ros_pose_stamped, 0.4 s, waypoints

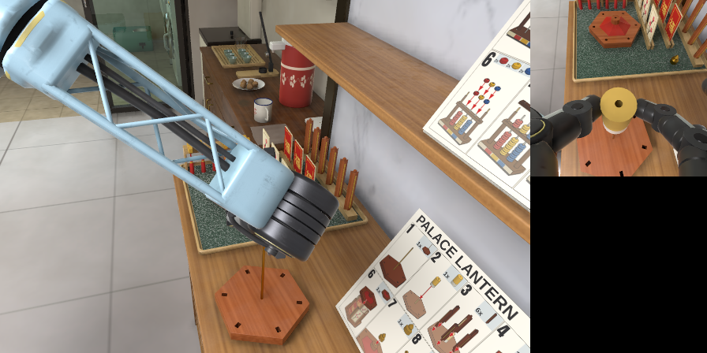R 577 -422 1065, 47 61 -64, 80 -60 2, 29, tips 0 -28 175, 30 95 176, 0 25 177, -30 95 176. Base. Camera 174 -806 1533, 59 57 -57, 71 -70 3
pose: {position: {x: 0.5774, y: -0.4216, z: 1.0651}, orientation: {x: -0.809, y: -0.406, z: -0.383, w: 0.182}}
gripper: {position: 0.0290}
thumb: {thumb_x: 0.0000, thumb_y: -0.0277, thumb_z: 0.1753}
index: {index_x: 0.0303, index_y: 0.0950, index_z: 0.1759}
middle: {middle_x: 0.0000, middle_y: 0.0246, middle_z: 0.1767}
ring: {ring_x: -0.0303, ring_y: 0.0949, ring_z: 0.1759}
base: {forward: 0.0000, left: 0.0000, turn_left: 0.000}

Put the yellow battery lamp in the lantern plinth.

pose: {position: {x: 0.5772, y: -0.4230, z: 0.9393}, orientation: {x: -0.810, y: -0.406, z: -0.383, w: 0.182}}
gripper: {position: 0.0154}
thumb: {thumb_x: 0.0000, thumb_y: -0.0010, thumb_z: 0.1645}
index: {index_x: 0.0303, index_y: 0.0948, index_z: 0.1759}
middle: {middle_x: 0.0000, middle_y: -0.0137, middle_z: 0.1589}
ring: {ring_x: -0.0303, ring_y: 0.0948, ring_z: 0.1760}
